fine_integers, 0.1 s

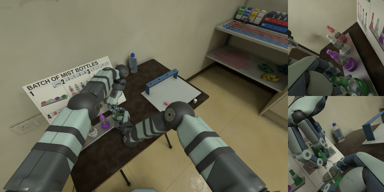R 549 164 54, 47 84 -25, 87 -49 0, 25, tips 15 19 105, 20 57 106, 6 56 105, -8 37 47. L 551 164 103, 0 1 -100, 90 -44 0, 13, tips 12 -25 104, 20 -51 105, 4 -48 105, -8 -36 47. Base. Head 0 48. Camera 134 1 661, 67 0 -75, 0 -100 0
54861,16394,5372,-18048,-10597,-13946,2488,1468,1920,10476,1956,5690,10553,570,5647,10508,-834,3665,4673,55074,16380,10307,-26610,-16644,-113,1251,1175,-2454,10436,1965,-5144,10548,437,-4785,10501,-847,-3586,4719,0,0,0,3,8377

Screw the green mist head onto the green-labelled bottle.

54861,16369,5334,-18041,-10601,-13948,1025,1580,4778,9395,1809,4320,10139,500,4449,10005,-832,3669,4665,55199,16340,10345,-26608,-16777,-186,54,1459,-4853,9527,1749,-3749,10046,437,-3967,10170,-845,-3589,4711,-10,2,0,-2,8374
